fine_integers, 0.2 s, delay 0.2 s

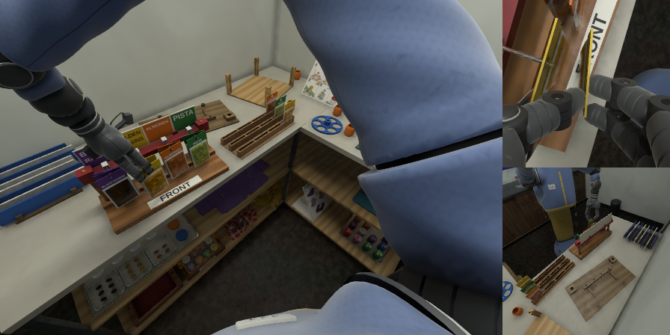R 611 154 187, 11 -18 -98, -80 -61 3, 0, tips 0 -11 176, 15 10 178, -15 9 178. Base. Camera 132 -25 635, 64 -22 -73, -32 -95 0
61133,15397,18735,26999,-13325,2693,0,0,-1093,17623,1517,955,17796,-1517,854,17789,0,0,0

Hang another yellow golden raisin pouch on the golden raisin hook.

62008,16074,18723,27170,-13253,2672,4,0,-254,17255,1517,284,17487,-1517,194,17522,4,3,6
